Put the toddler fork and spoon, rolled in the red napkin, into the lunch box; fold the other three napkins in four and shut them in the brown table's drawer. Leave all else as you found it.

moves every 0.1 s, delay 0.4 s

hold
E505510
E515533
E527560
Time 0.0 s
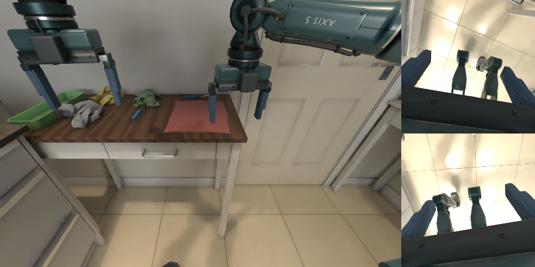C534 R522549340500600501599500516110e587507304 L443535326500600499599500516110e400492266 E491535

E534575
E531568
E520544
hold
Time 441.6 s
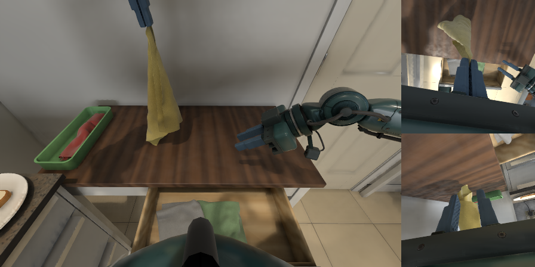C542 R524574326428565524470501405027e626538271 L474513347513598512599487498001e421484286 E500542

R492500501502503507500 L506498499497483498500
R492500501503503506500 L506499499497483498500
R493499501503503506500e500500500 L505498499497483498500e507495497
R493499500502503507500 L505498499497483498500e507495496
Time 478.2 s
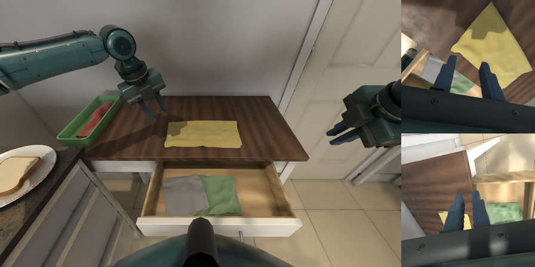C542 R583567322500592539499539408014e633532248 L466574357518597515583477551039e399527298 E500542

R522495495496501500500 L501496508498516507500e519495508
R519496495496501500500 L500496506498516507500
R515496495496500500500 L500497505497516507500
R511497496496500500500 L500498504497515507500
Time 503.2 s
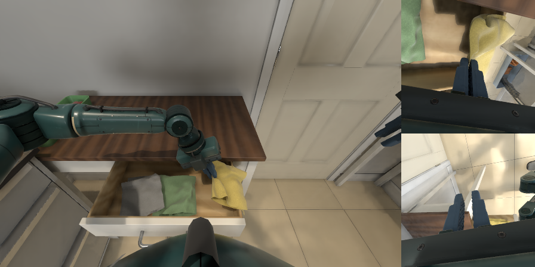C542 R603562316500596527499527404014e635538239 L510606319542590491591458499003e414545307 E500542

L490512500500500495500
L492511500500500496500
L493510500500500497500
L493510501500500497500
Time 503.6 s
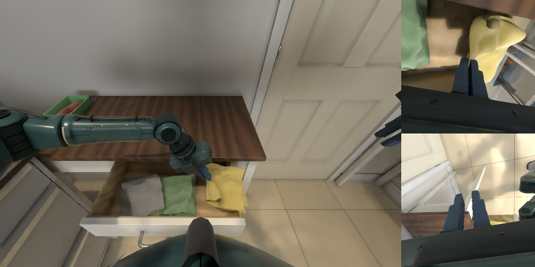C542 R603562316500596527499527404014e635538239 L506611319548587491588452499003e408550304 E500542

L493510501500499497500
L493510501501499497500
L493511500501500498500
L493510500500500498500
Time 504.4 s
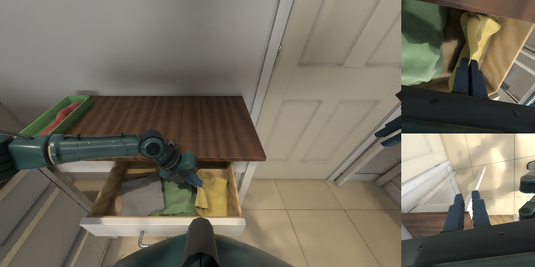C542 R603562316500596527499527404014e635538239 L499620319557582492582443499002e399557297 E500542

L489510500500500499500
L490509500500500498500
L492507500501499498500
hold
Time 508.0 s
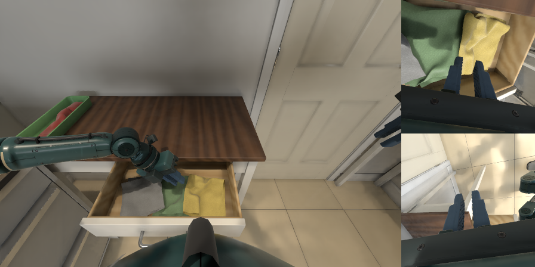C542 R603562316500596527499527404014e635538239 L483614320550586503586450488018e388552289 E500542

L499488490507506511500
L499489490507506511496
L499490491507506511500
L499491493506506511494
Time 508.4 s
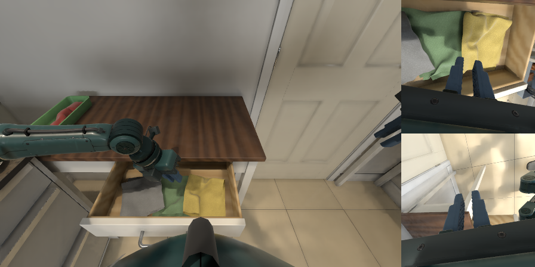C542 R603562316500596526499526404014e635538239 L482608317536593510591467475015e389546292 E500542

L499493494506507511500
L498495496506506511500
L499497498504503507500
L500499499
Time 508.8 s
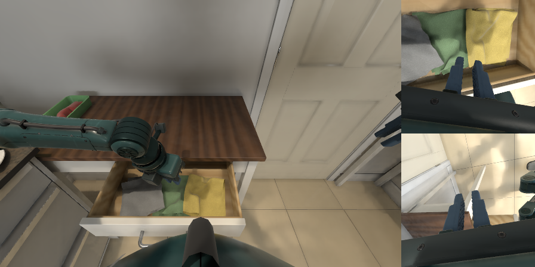C542 R603562316500596527499527404014e635538239 L481602313522596518592486464015e394539296 E500542

hold
hold
hold
hold
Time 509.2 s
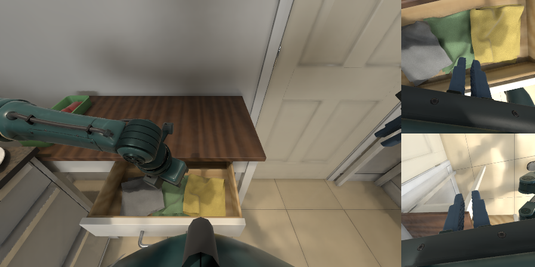C542 R603562316500596527499527404014e634538239 L481601312511597523590500457009e400535300 E500542

B496500500
B484500500
B468500500
B455500501
B451500501
B455500500
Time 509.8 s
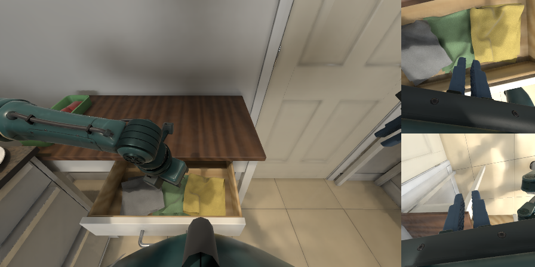C542 R603562315500596526499526404014e635538239 L481601311511597523591500457009e400535301 E500542

B467500500
B484500500
hold
hold
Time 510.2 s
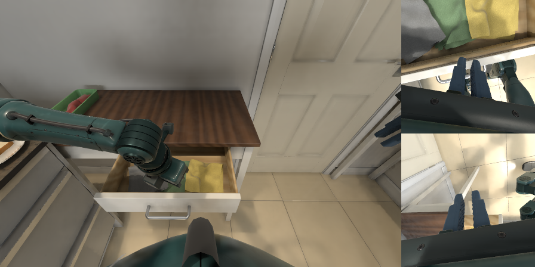C542 R603562316500596527499527404014e635538242 L481600312511597523591500457009e400535303 E500542

hold
hold
hold
hold
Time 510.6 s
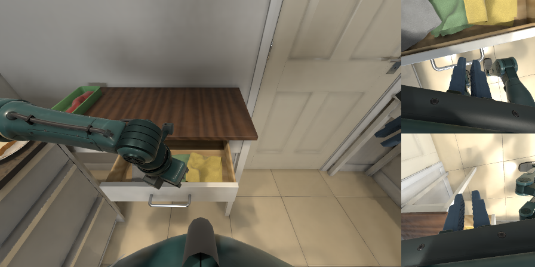C542 R603562315500596527499527404014e635538239 L481601312511597523591500458009e400535300 E500542

L499503498501500500503
L498507496502500499497
L496510495502500499496
L495512495502500499497
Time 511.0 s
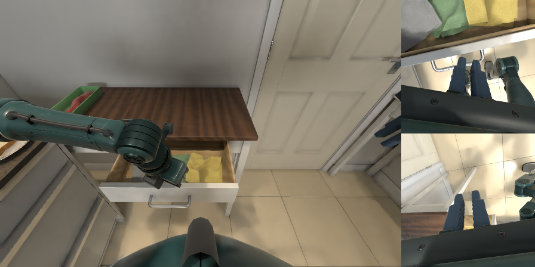C542 R603562316500596527499527404014e635538239 L481601312511597523591500458009e400535300 E500542

L496514495502500499497
L496514496502500499500
L496514499502500499500
L497514500502500499500
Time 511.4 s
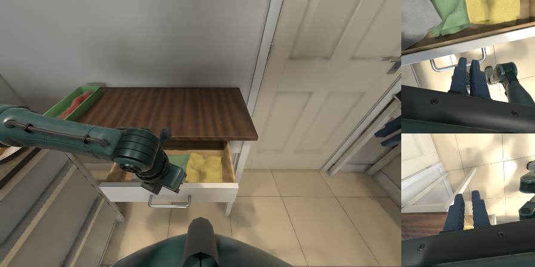C542 R603562316500596527499527404014e635538239 L479604310512596526591500458006e399537300 E500542

L497515501502500499500
L497516501502500499500
L498515501502500499500
L498514500502500499500
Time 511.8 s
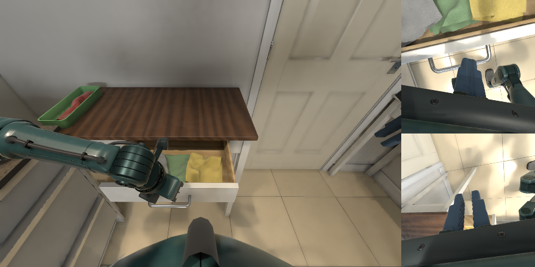C542 R603562316500596527499527404014e635538239 L478610309513595529591500458000e397541298 E500542

L498511501503500499500
L498509501e499503499
L499505500
hold
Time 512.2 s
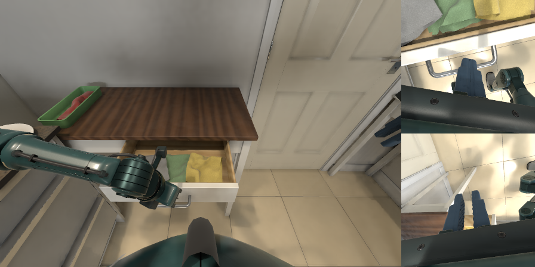C542 R603562316500596527499527404014e635538239 L477617309515594531591500457000e396546297 E500542

L500500500
hold
hold
hold
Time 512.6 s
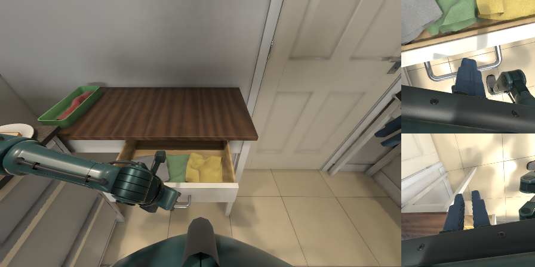C542 R603562316500596527499527404014e635538239 L476620309516593533591500457000e395548296 E500542

L500500501
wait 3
L500500502502500499500
L500500503
L500501504502500499500
L500501506502500499500
L500501507502500499500
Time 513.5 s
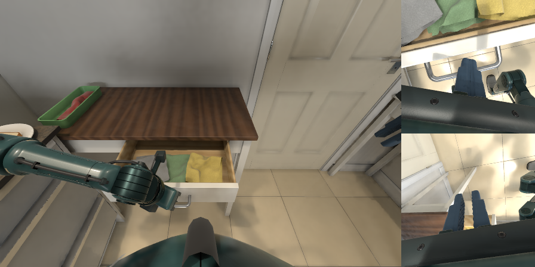C542 R603562316500596527499527404014e635538239 L476620310516593533591500458000e395548296 E500542

L500500509502500499500
L500500510502499499500
L500500510502499499500
L500501509
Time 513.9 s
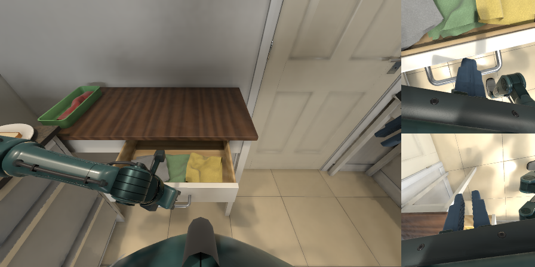C542 R603562316500596527499527404014e635538239 L476620311517592536591500457000e394548296 E500542

L500501510502500499500
L500501511503499499500
L500501513503498499500
L500501515503498499500
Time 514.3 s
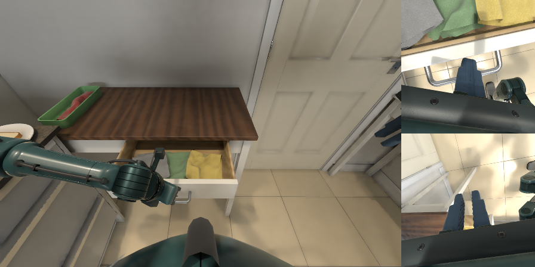C542 R603562316500596527499527404014e635538239 L476620315518590539591500458000e394549295 E500542

L500501516503498499500
L500500516504498499500e501500501
L500501516504498498500e501499501
L500500516503498498500
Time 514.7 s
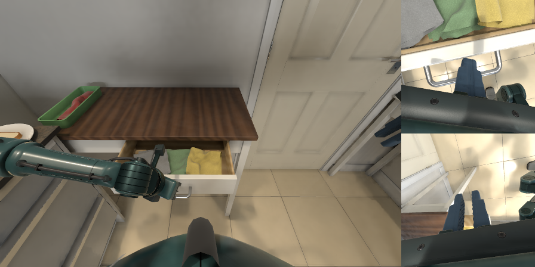C542 R603562316500596527499527404014e635538239 L476620320519589542591500459000e394549295 E500542

L499500517503498499500
L500500518504498499500
L500500518504498499500
L500500517503498499500
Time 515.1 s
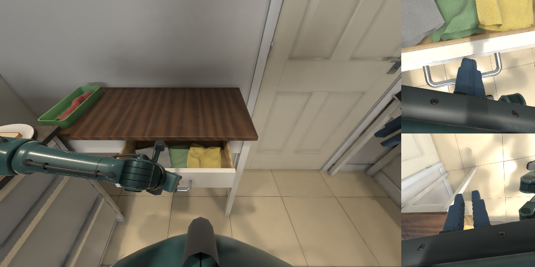C542 R603562316500596527499527404014e635538239 L477621326520586548593500462000e394550295 E500542

L500500516503498499500
L499500516504498499500
L499500516504498499500
L499500516503498499500
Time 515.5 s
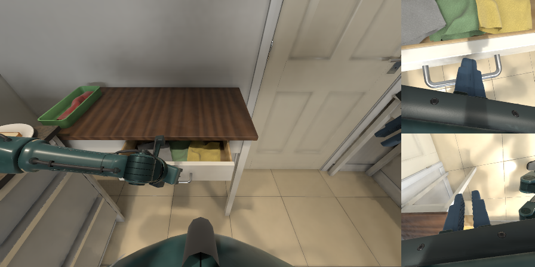C542 R603562316500596527499527404014e635538239 L477621334520583552594500465000e395550296 E500542

L499501515503498499500e504499503
L500501515503498499500
L500501515503498499500
L500501515503498499500
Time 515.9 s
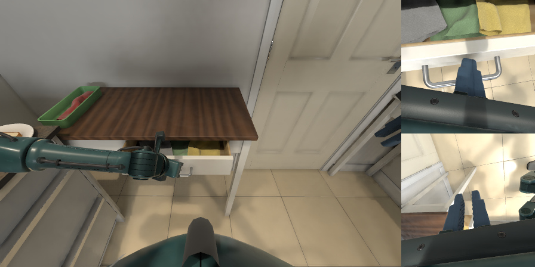C542 R603562316500596527499527404014e635538239 L477621340520580557595500467000e396552296 E500542

L500501515502498499500
L500501515502498500500
L500501515502498500500
L500502514503498499500
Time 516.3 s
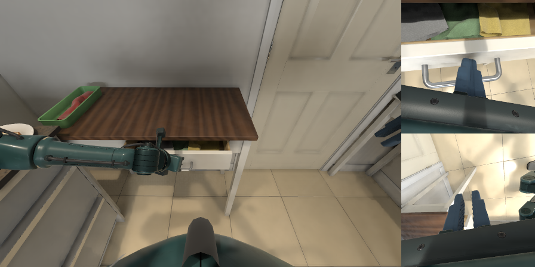C542 R603562316500596527499527404014e635538239 L477621347519577561595500470000e397552297 E500542

L500502514503498499500
L500501513502498499500
L500500513502498499500
L500500511503499500500
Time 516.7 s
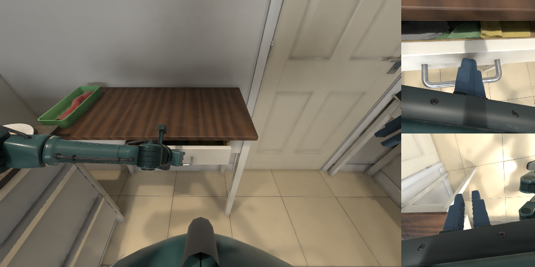C542 R603562316500596527499527404014e635538239 L477621353518575564596500473000e399553298 E500542

L500500510503499500500
L500500508502498499500e503500502
L500500507502498499500e503500502
hold
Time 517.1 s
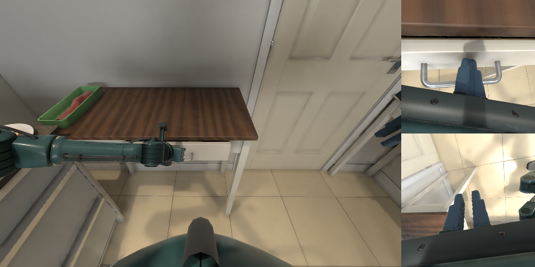C542 R603562316500596527499527404014e635538239 L477622359517572567597500476000e401555299 E500542

hold
hold
L499500501
L499500502
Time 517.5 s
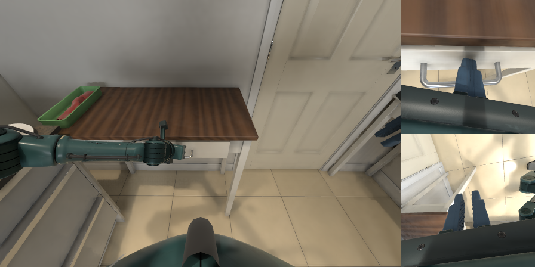C542 R603562316500596527499527404014e635538239 L477622362516570570598500478000e402555300 E500542

hold
L499500503
L499500504
L499501505
L499501505
L499501504
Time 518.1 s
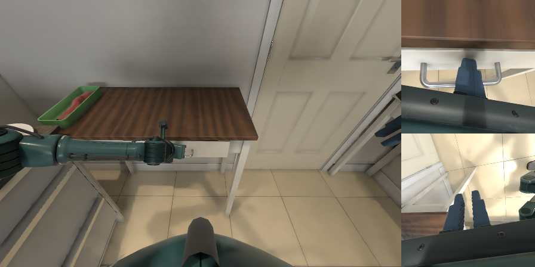C542 R603562316500596527499527404014e634538239 L477622363516569570598500478000e402556300 E500542

L499501504
L499501505
L499501505
L499501505
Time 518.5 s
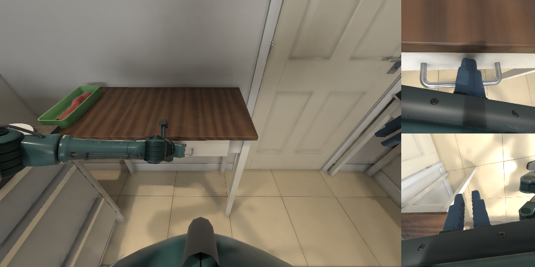C542 R603562316500596527499527404014e634538239 L477622365516569570598500478000e403556300 E500542

L499501506
L499501506
L499501505
L499501505
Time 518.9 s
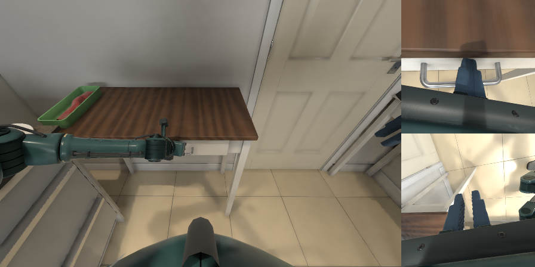C542 R603562316500596527499527404014e634538239 L477622366516569570598500478000e403555300 E500542

L499501506
L499501505
L500500500
L499501500
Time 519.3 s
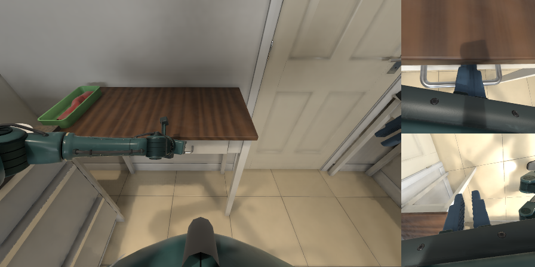C542 R603562316500596527499527404014e634538239 L477622368516569570598500478000e404555301 E500542

hold
hold
hold
hold
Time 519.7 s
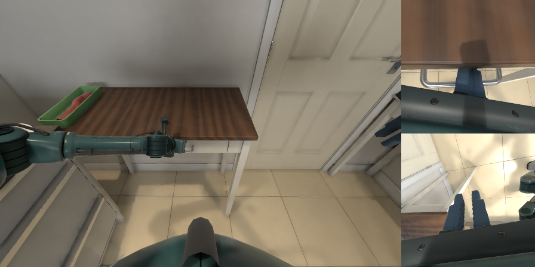C542 R603562316500596527499527404014e635538239 L477622369516569570598500478000e404555301 E500542

R500500500500500500507 L499500495500499500507
R500500500500500500512 L498498490500499500509
L498496485
R500500500500500500508 L498495482500501500504
L497495480
R500500500500500500510 L496494480500500500512
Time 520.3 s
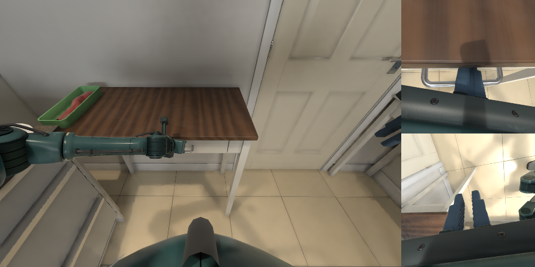C542 R603562316500596527499527404014e635538239 L476622368515569570598500479000e404556301 E500542

L494491480497500501500e490491495
R500500500500500500511 L492488479494500501516e490484496
L490483479494499502500
R500500500500500500511 L489480478493500502516
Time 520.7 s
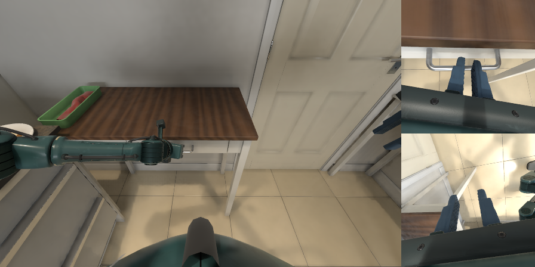C542 R603562316500596527499527404030e635538239 L475620361516569570598500478012e400556298 E500542

L488477478493500501500
R500500500500500500511 L486475477493500501515
L486474477493500502500
R500500500500500500511 L486473477493500502516
